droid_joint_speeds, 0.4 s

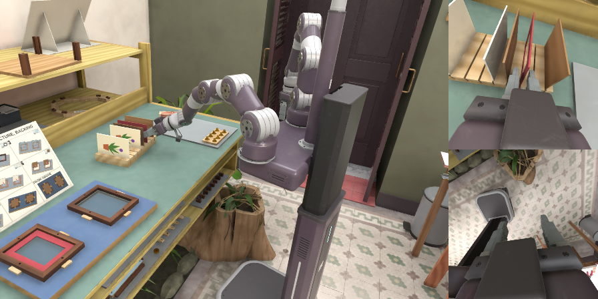R joints 53 0 34 121 0 25 -52, 225 -403 171, 0 -1 -100, -1 -100 1, 71. L joints -19 57 41 41 74 -35 -48, 705 94 86, 80 30 -51, 34 -94 -1, 20. Torso joints 789. Base. Camera -408 1107 786, 49 -74 -46, -82 -57 6

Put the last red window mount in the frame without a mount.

[0.00, 0.02, -0.03, 0.02, 0.00, -0.01, 0.01, 0.24, 0.01, -0.01, 0.11, -0.16, 0.08, 0.02, -0.10, 0.79, 0.000, 0.000, 0.000, 0.000]
